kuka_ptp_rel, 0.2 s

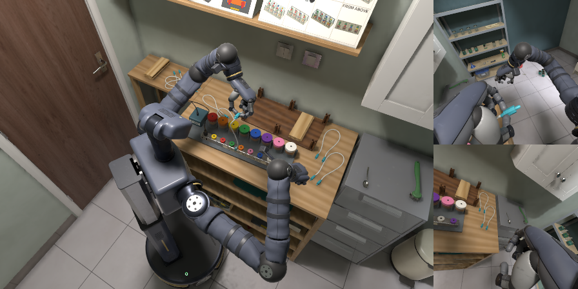R joints 102 74 -56 120 89 -102 44, 422 -325 1227, 0 0 -100, 100 1 0, 11, tips 17 29 106, 18 65 108, 7 44 75, -10 40 66, -21 39 60. L joints 118 10 -50 79 117 -92 40, 332 -86 1419, -37 -21 -90, -50 87 1, 2, tips 18 -34 106, 18 -57 108, 6 -45 62, -10 -43 56, -22 -42 51. Torso joints 696. Base. Camera -63 -646 2204, 27 51 -81, 86 -50 -3

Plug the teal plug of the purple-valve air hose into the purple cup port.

R: PTP_REL {A1 -0.07, A2 0.07, A3 -0.03, A4 -0.08, A5 -0.03, A6 0.10, A7 -0.12}
R: GRIP(10.8)
L: PTP_REL {A1 -0.02, A2 -0.17, A3 -0.10, A4 0.00, A5 -0.09, A6 0.14, A7 0.06}
L: GRIP(0.0)
